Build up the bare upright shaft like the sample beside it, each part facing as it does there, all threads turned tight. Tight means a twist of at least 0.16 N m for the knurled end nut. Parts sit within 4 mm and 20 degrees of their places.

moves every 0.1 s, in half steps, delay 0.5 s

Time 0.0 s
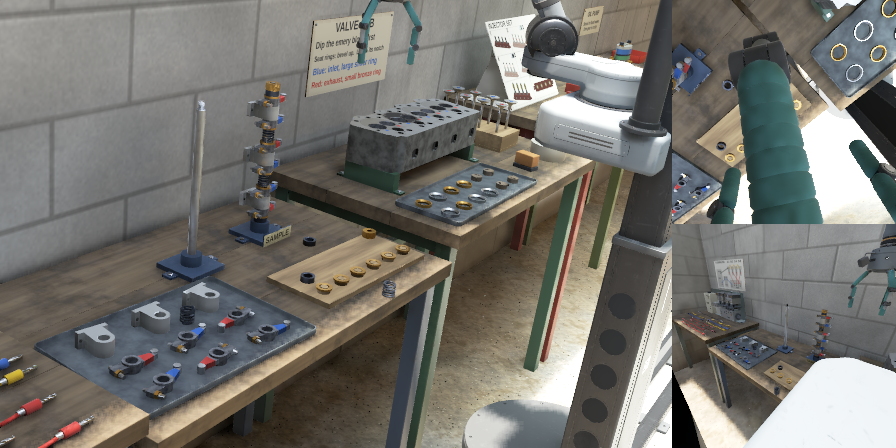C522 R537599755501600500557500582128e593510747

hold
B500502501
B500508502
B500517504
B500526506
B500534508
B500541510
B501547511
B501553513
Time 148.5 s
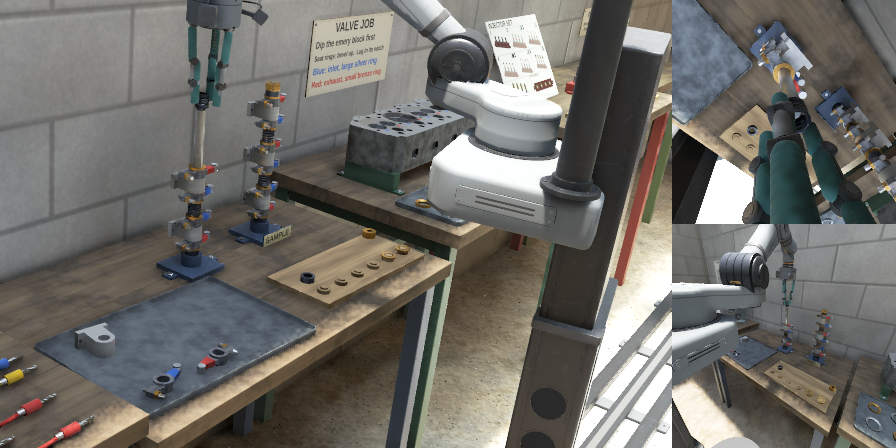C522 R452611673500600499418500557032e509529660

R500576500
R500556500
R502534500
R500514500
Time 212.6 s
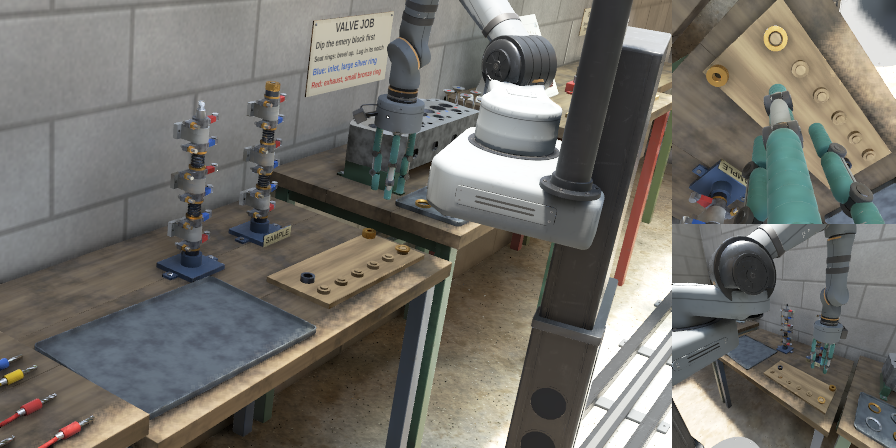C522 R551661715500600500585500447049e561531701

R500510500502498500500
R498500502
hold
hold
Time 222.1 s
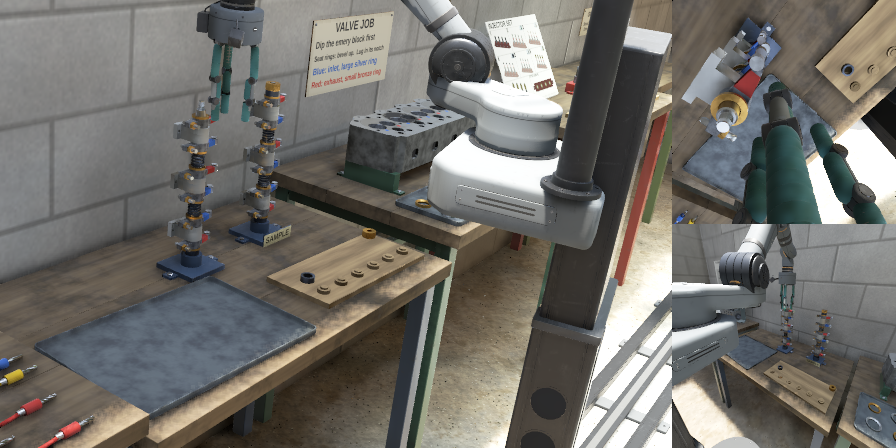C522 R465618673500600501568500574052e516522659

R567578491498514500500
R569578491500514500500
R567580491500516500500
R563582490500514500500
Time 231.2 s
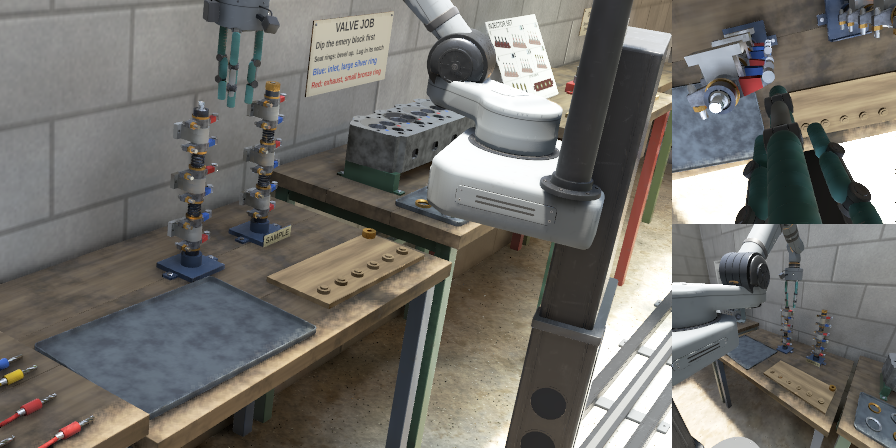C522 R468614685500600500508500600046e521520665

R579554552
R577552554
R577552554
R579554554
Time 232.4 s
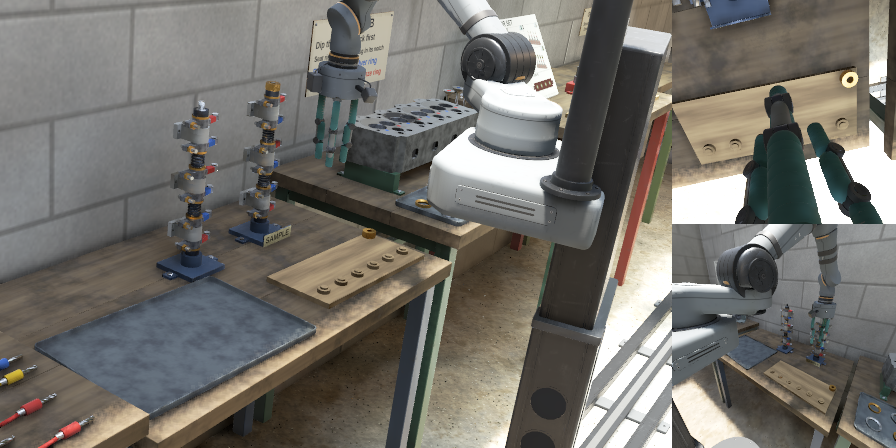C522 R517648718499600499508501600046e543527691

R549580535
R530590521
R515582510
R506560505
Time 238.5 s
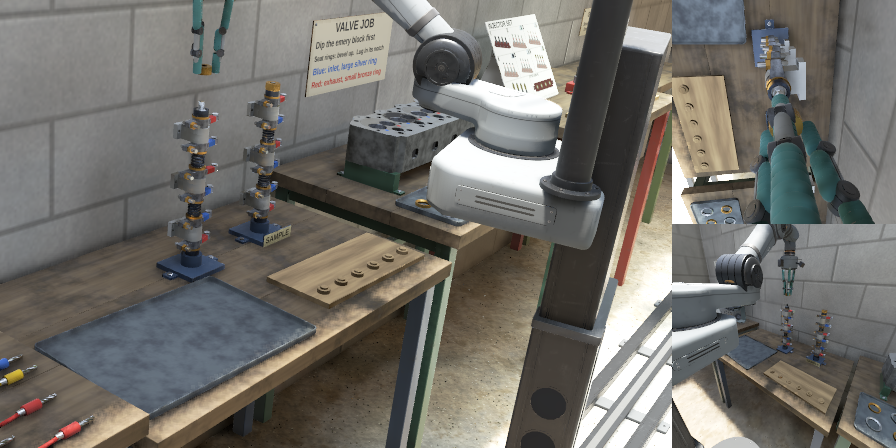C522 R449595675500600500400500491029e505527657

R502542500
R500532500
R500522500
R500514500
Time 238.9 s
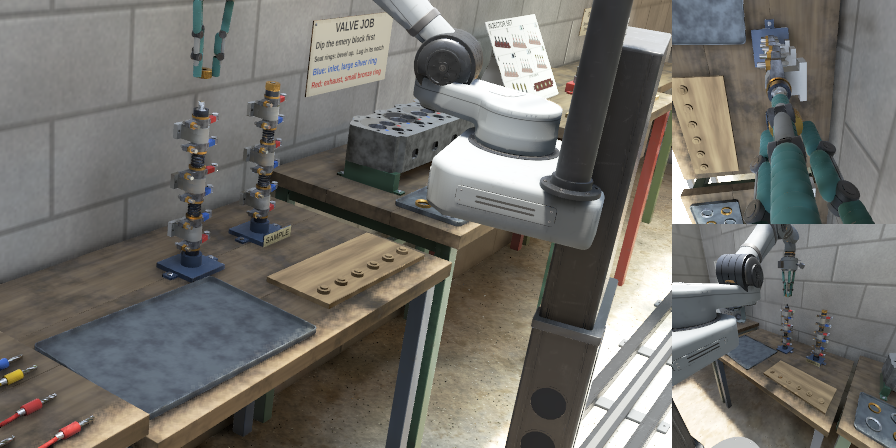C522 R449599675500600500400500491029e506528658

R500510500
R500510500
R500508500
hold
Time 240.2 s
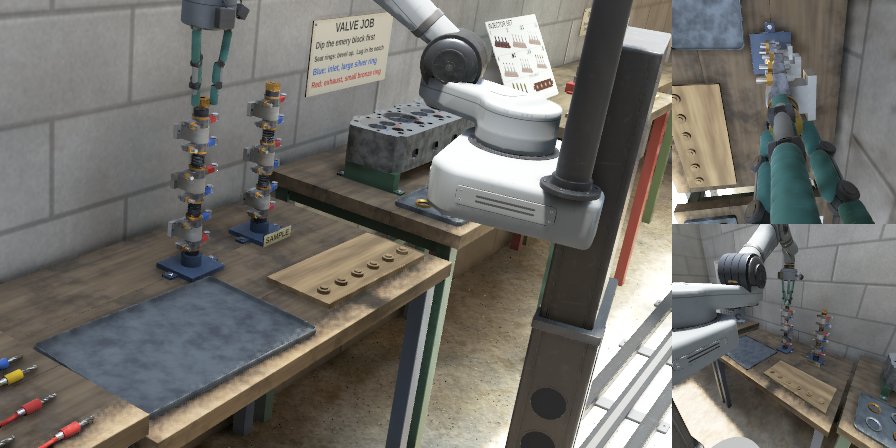C522 R449611675499600500400499495029e507530660

R502500502498602502500
R502500502498604500500
R502500502498604500500
R502500502498604502500
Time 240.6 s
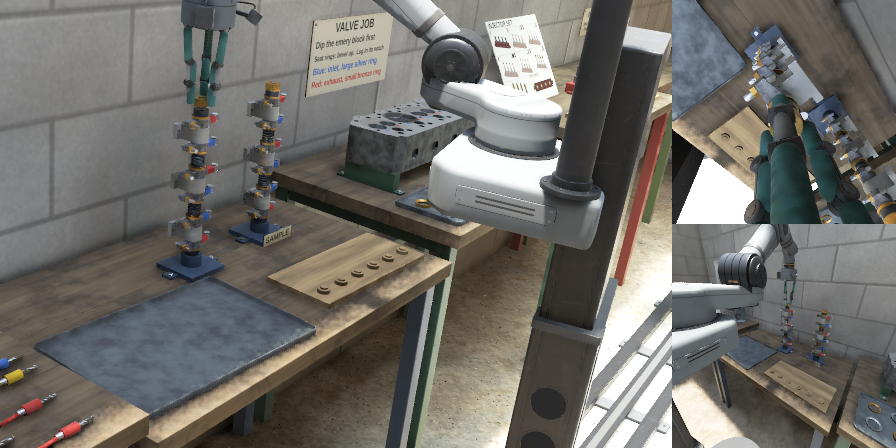C522 R449611675499600500425499566029e507529659

R502500502498604502500e504502504
R502500502498604502500
R502500502498602502500
R502500502498602502500
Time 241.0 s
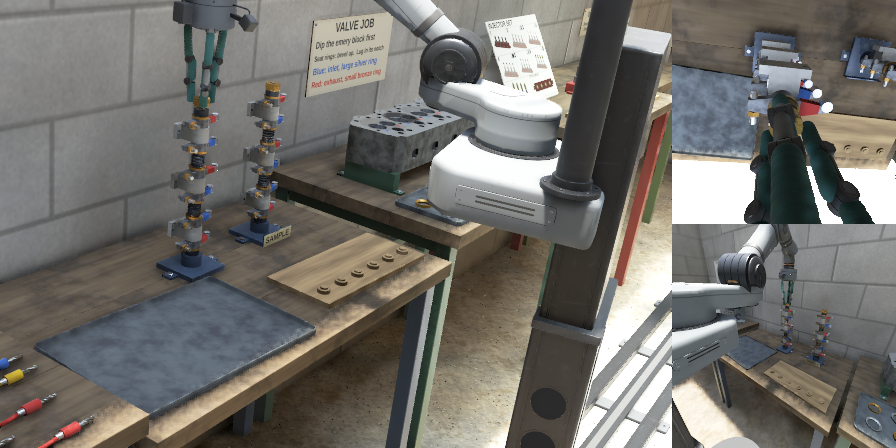C522 R449611675499600500483499599029e506529659

R502500502498604500500
R502500502498604500500
R502500502498604502500
R502500502498604502500
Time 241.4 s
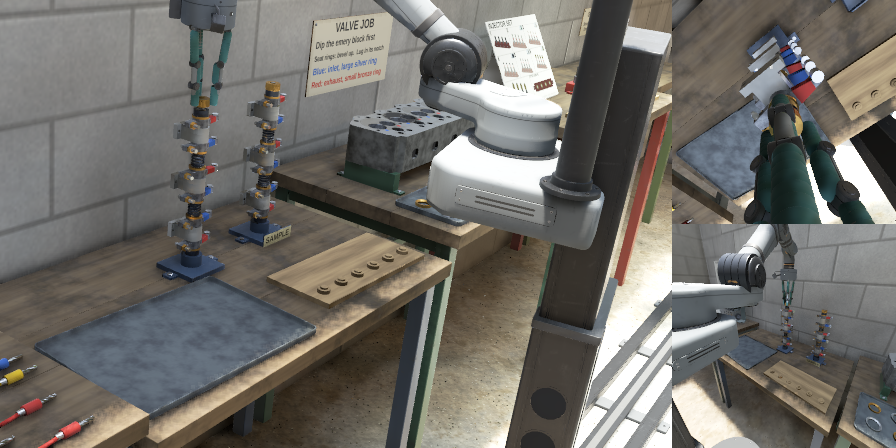C522 R449611675499600500565500576029e506529659

R502500502498604502500
R502500502498602500500
R502500502498602500500e500504504
R502500502498604502500
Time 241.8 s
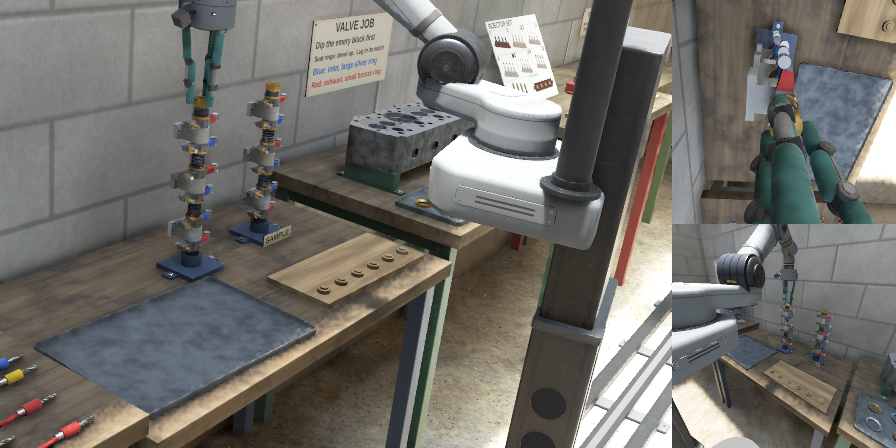C522 R449611675500600501598500518029e506528658

R502500502498604502500
R502500502498604500500
R502500502498604500500
R502500502498600502500
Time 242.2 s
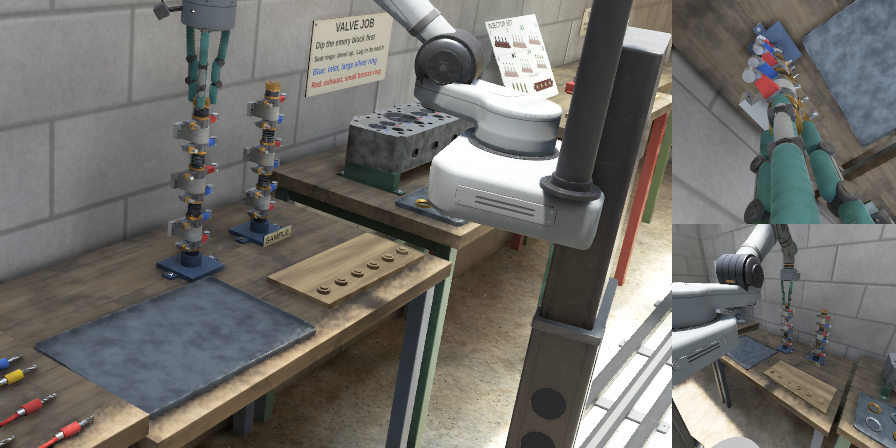C522 R449611675500600501583501444029e506527658

R502500502498580500500
R502500502498558500500
R502500502500532500500
hold
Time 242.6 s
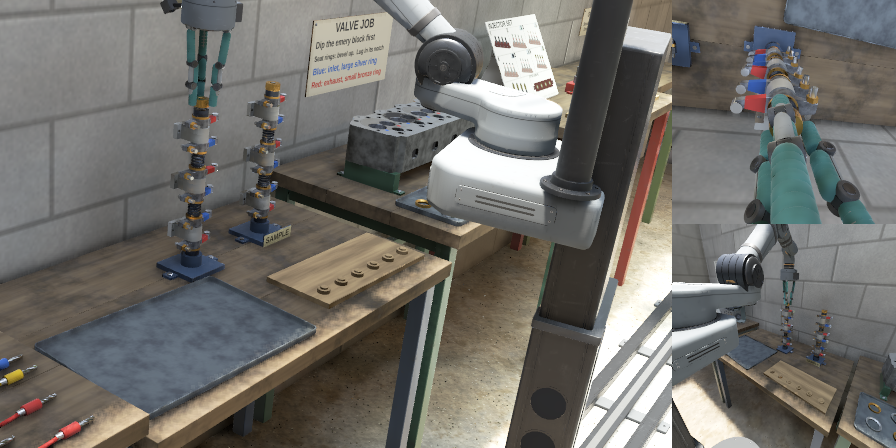C522 R449611675499600500519500402029e505527658

hold
R502500502500500500511
hold
hold
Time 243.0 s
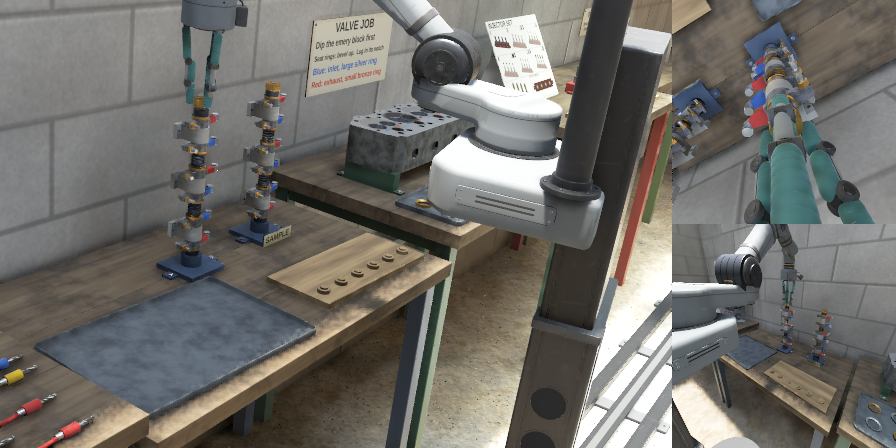C522 R449611675499600500459500409029e505526657

hold
hold
hold
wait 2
R498500498500492500500
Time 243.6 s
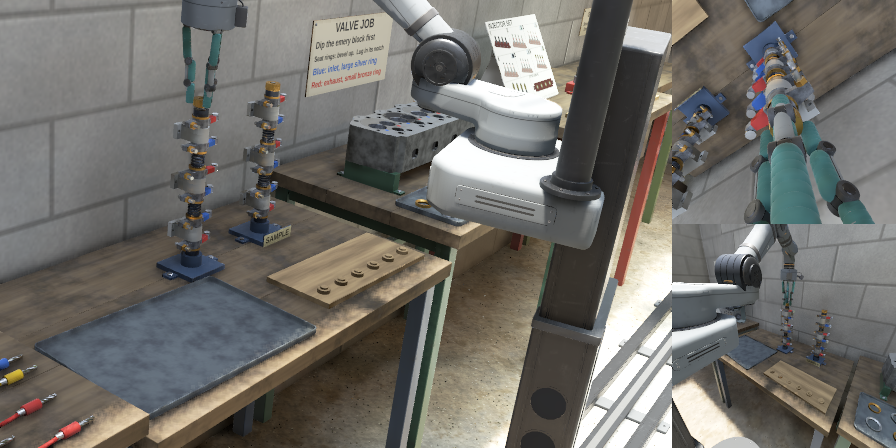C522 R449611675499600500454500411029e505526657

R498500498500456500500
R500500500500418500500
R500500500502402500500
R500500500502400500500
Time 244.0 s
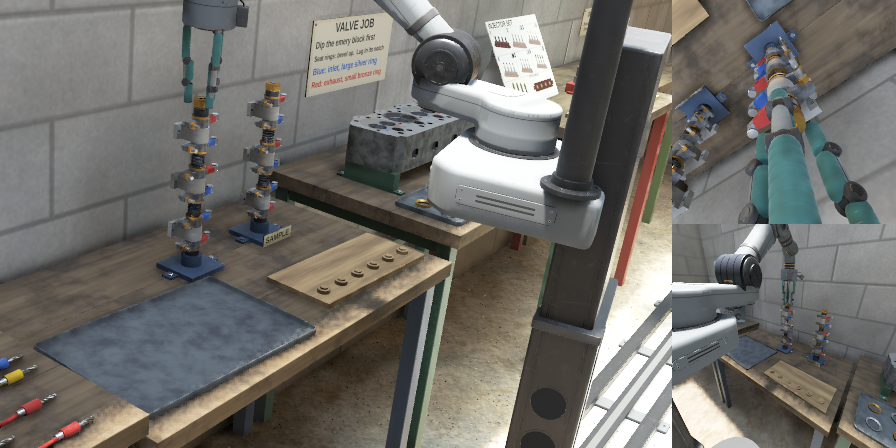C522 R450611675499600500455500411040e505526657

R500500500502398500500
R500500500502398500500
R500500500502398500500
R500500500502398498500
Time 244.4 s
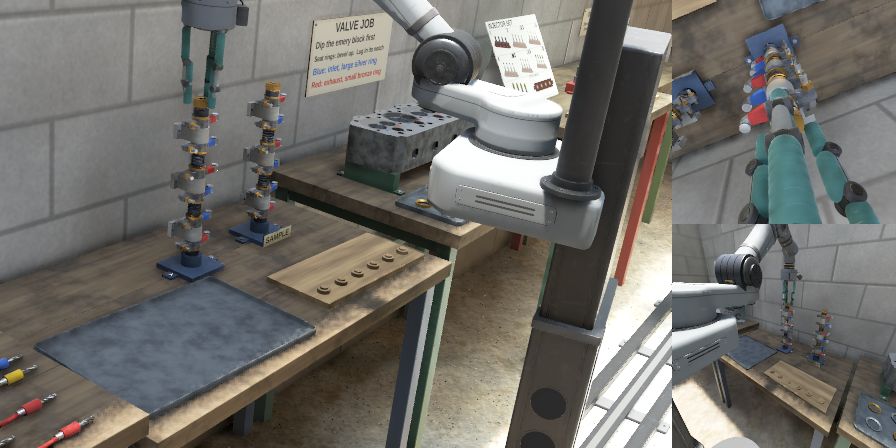C522 R450611675499600500485500401040e505527657

R500500500502398498500e501510506
R500500500500398500500
R502500502500398500500
R500500500500400500500
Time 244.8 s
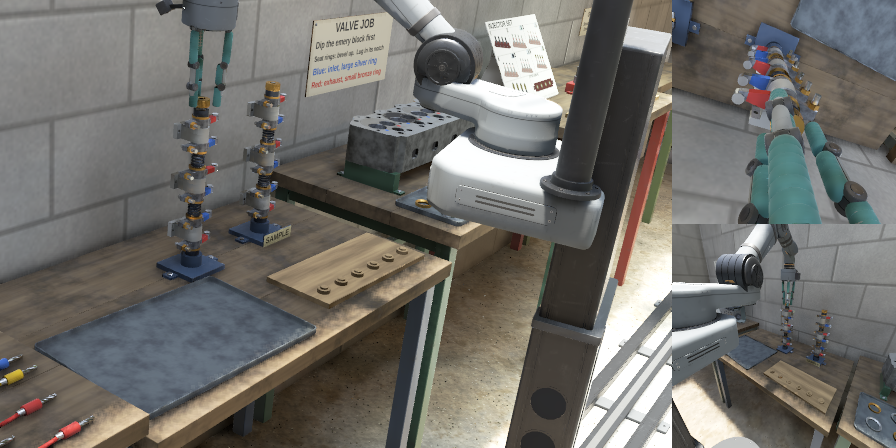C522 R450611675499600500558501419040e506527658

R498500498502400500500
R500500500502398500500
R500500500502398500500
R500500500502398500500
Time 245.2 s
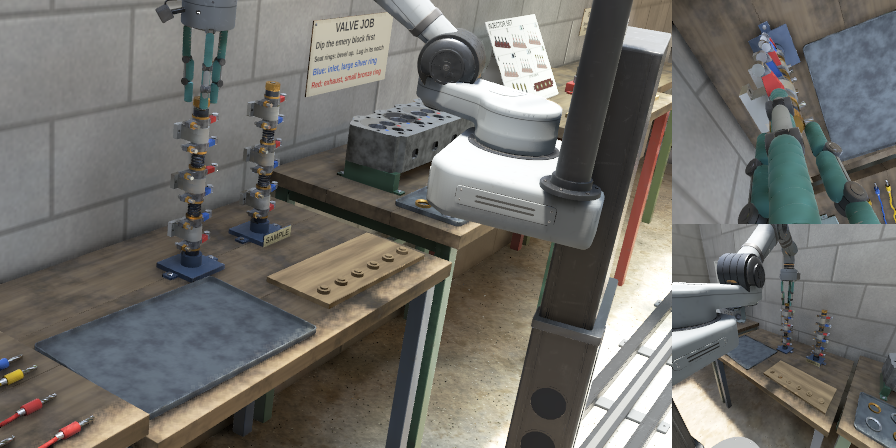C522 R450611675499600500598501482040e506528659

R500500500502398498500
R500500500502398498500
R500500500500400500500
R500500500500400500500
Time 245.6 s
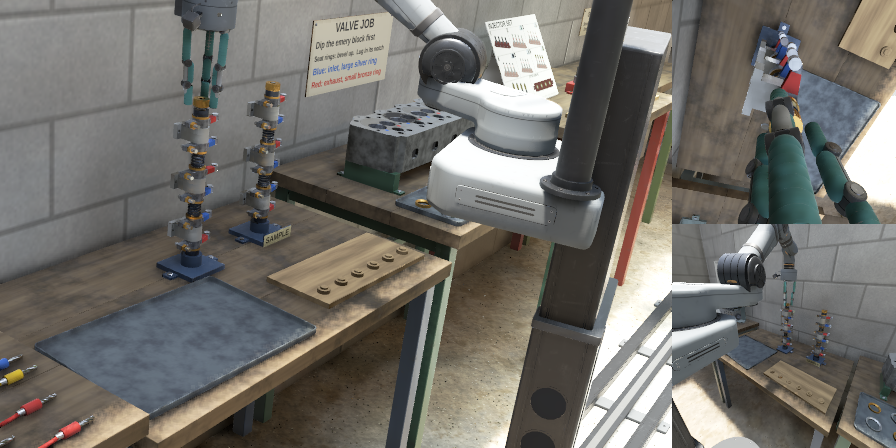C522 R450611675499600500583501556040e506528659

R500500500502398500500
R500500500502398498500
R500500500502398498500
R500500500502398500500
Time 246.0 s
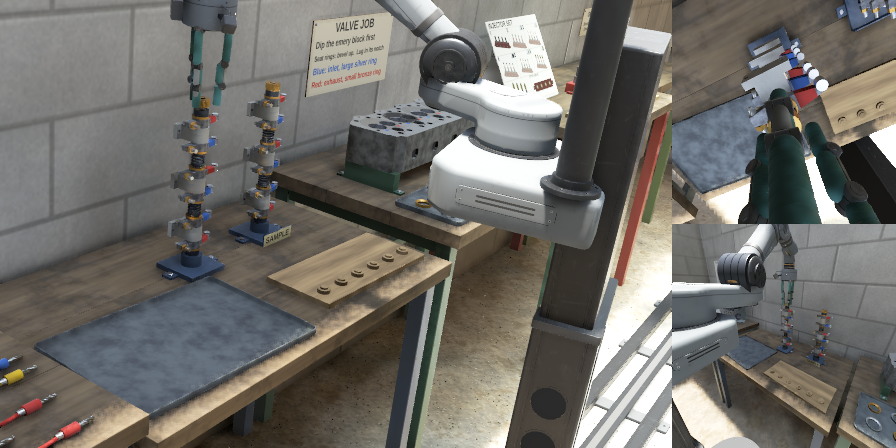C522 R450611675499600501520500598040e506529659

R500500500502398500500e504508504
R500500500502402500500
R500500500500420500500
R500500500500442498500
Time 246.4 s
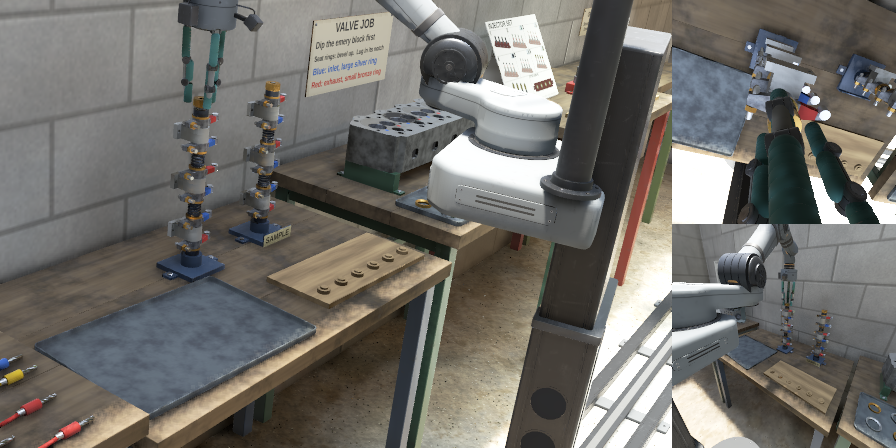C522 R450611675499600500447499585040e506529659

R500500500500470500500
hold
R502500500500500500500
R500500500500500500481
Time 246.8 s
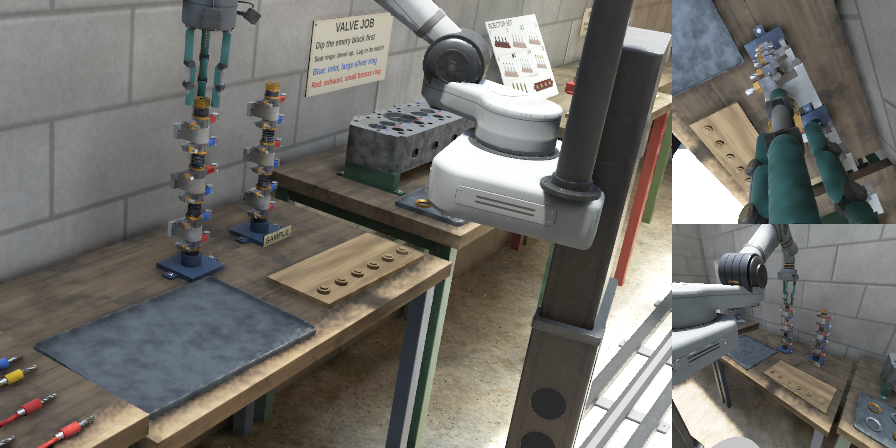C522 R450611675499600500401499517040e507530660

hold
hold
hold
hold
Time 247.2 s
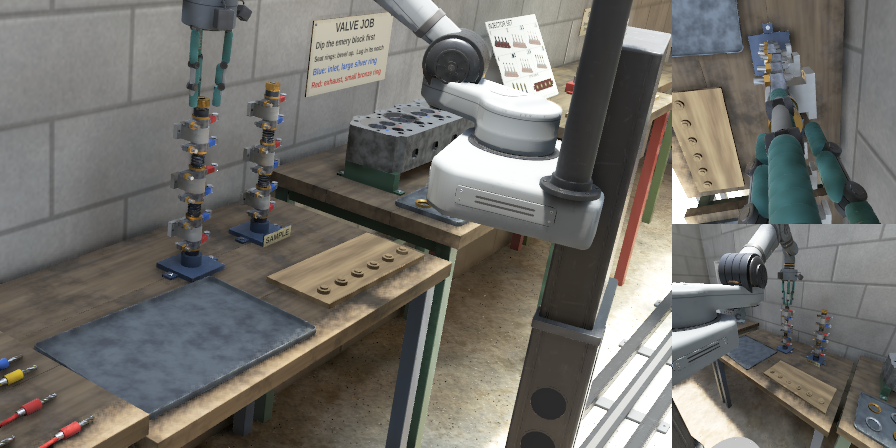C522 R449611675499600500400499497040e507530660

hold
hold
hold
R502500502500508500500
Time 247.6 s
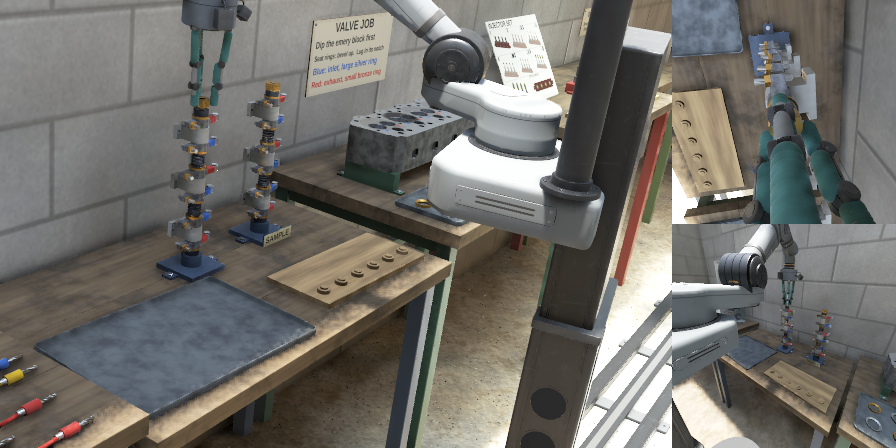C522 R449611675499600499400499497030e507530660

R502500502500544500500
R502500502500582500500
R502500502498598500500
R502500502498602500500
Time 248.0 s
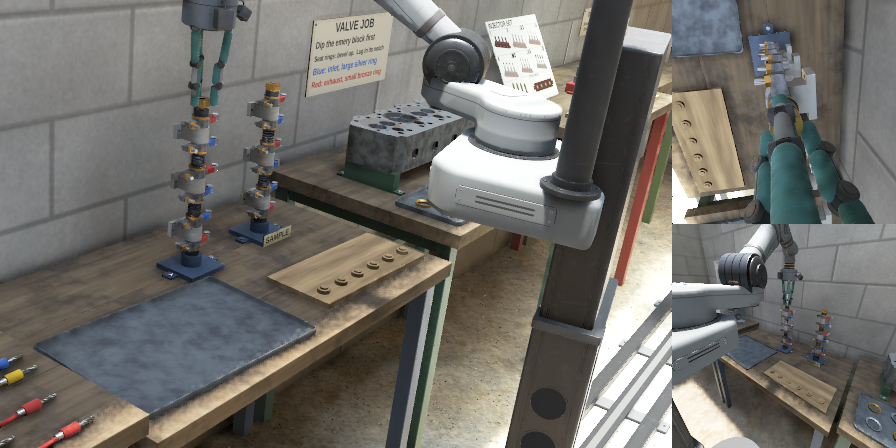C522 R449611675499600499400499497029e507530660

R502500502498602500500
R502500502498602500500
R502500502498604500500
R502500502498604502500e501504506
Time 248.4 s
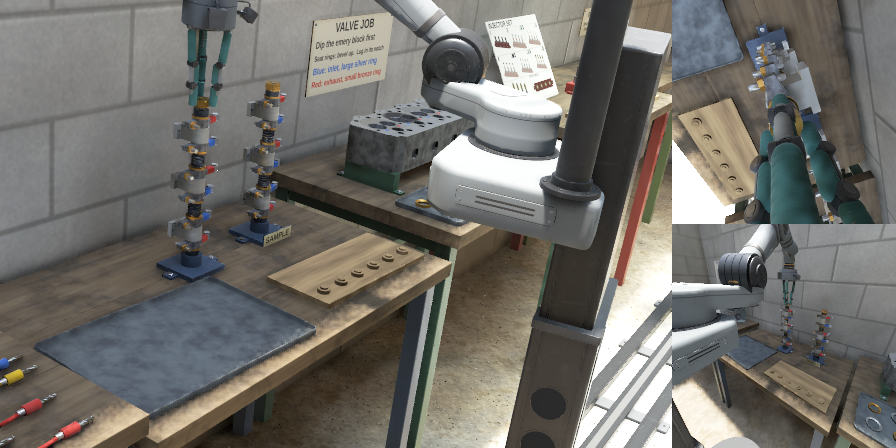C522 R449611675499600500407499538029e507529659

R502500502498604502500
R502500502498602502500
R502500502498602502500
R502500502498602502500
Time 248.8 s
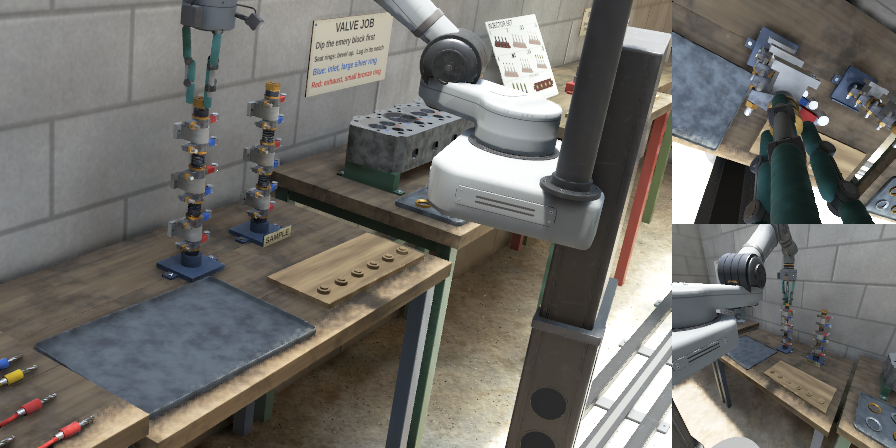C522 R449611675499600501459499591029e506529659

R502500502498604502500
R502500502498604500500
R502500502498602500500
R502500502498602500500
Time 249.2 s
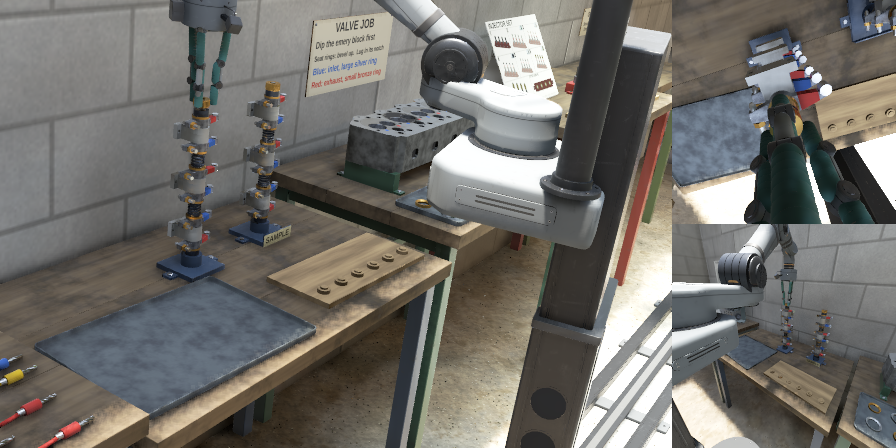C522 R449611675499600500526500597029e506529659

R502500502498604502500
R502500502498604502500
R502500502498602500500e500502502
R502500502498602500500
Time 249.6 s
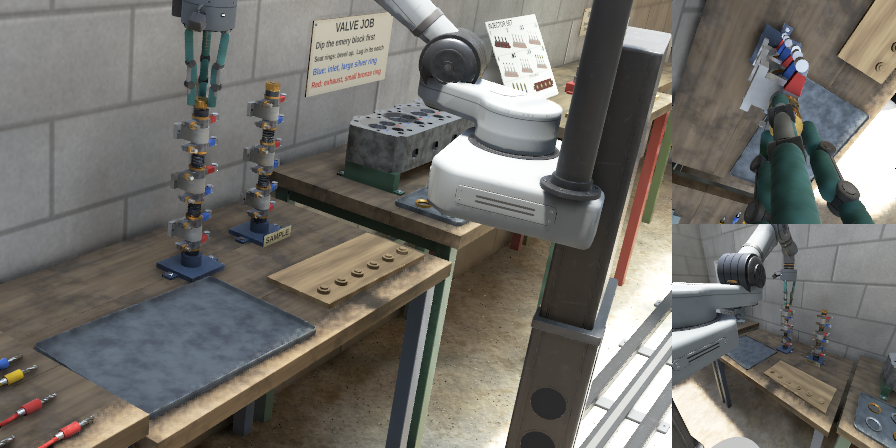C522 R449611675499600500590500543029e506528658

R502500502498602500500
R502500502498602500500
R502500502498602500500
R502500502498602502500
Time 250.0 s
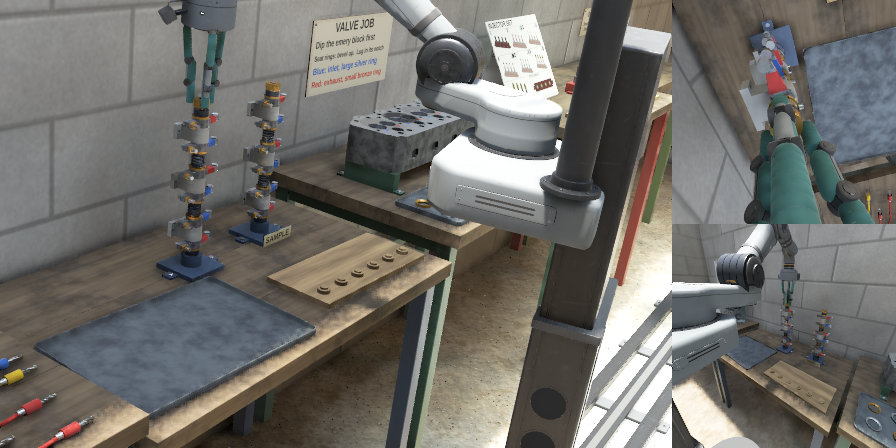C522 R449611675499600500597501476029e506528658

R502500502498602502500
R502500502498600500500e502502502
R502500502498582500500
R502500502498558500490
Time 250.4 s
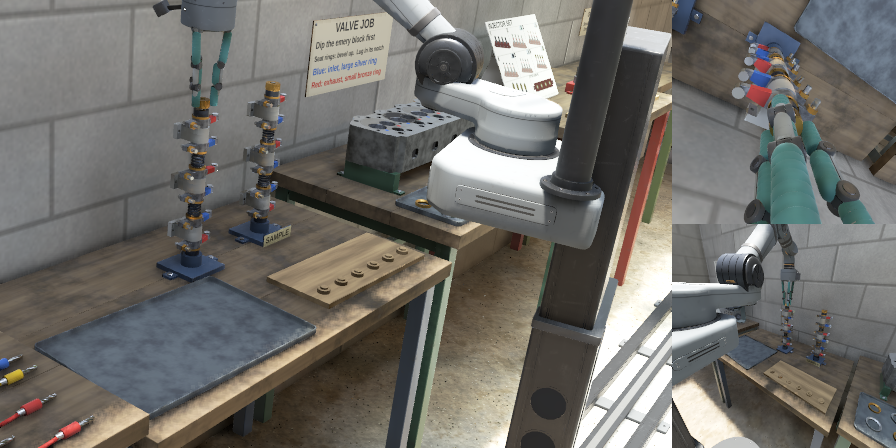C522 R449611675500600500553500415029e505528658

R502500502500530500500
R502500502500510500500
hold
hold
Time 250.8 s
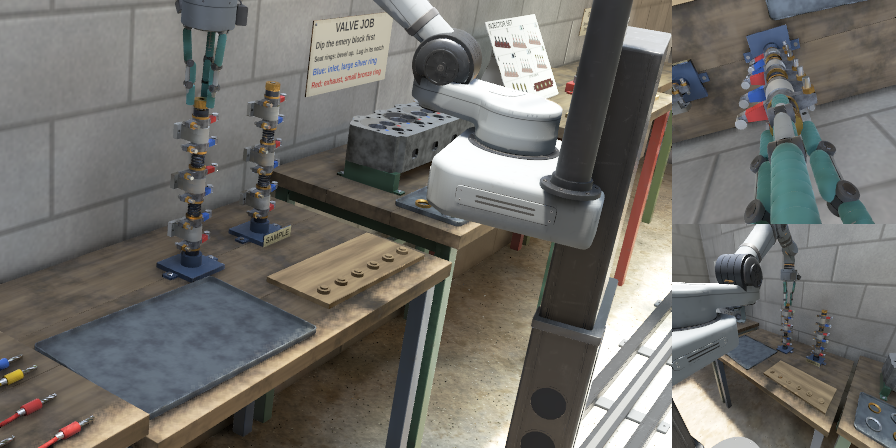C522 R449611675499600500472500404029e506527658

hold
hold
R502500502500500500511
hold
